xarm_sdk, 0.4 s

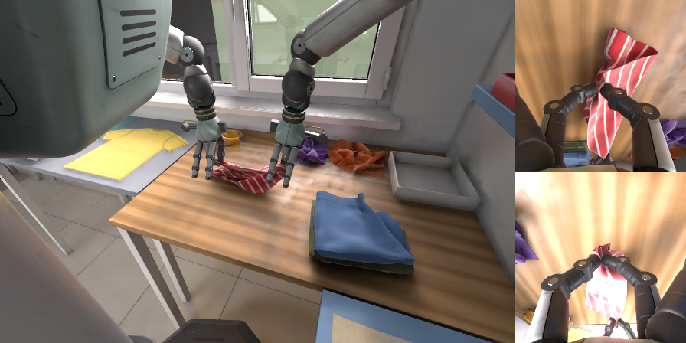R 425 -277 92, 4 9 -99, -96 28 -1, 0, tips 0 -8 144, 23 103 129, 0 9 146, -23 102 130. L 463 -65 84, -2 -10 -99, 96 -29 1, 0, tips 0 8 144, 23 -102 129, 0 -9 146, -23 -103 129. Base. Camera -160 -244 482, 81 8 -58, 6 -100 -5
right.set_servo_cartesian([424.6, -277.5, 92.2, -179.3, 5.7, -106.5])
right.set_gripper_position(0)
right.move_thumb(0.0, -8.2, 144.3)
right.move_index(23.0, 103.1, 128.5)
right.move_middle(0.0, 9.3, 145.7)
right.move_ring(-23.0, 102.3, 129.5)
left.set_servo_cartesian([463.3, -64.8, 83.7, 179.6, 5.9, 73.0])
left.set_gripper_position(0)
left.move_thumb(0.0, 8.5, 144.1)
left.move_index(23.0, -102.3, 129.4)
left.move_middle(0.0, -8.9, 145.6)
left.move_ring(-23.0, -102.6, 129.1)
base.move(0.0, 0.0, 0.0)

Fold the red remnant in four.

right.set_servo_cartesian([405.8, -256.4, 149.0, -179.4, 5.6, -106.5])
right.move_thumb(0.0, -4.1, 142.7)
right.move_index(23.0, 103.1, 128.6)
right.move_middle(0.0, 3.2, 143.4)
right.move_ring(-23.0, 102.5, 129.6)
left.set_servo_cartesian([455.0, -37.2, 145.4, 179.8, 5.9, 73.0])
left.move_thumb(0.0, 4.9, 142.8)
left.move_index(23.0, -101.8, 129.1)
left.move_middle(0.0, -2.0, 142.7)
left.move_ring(-23.0, -102.9, 128.8)
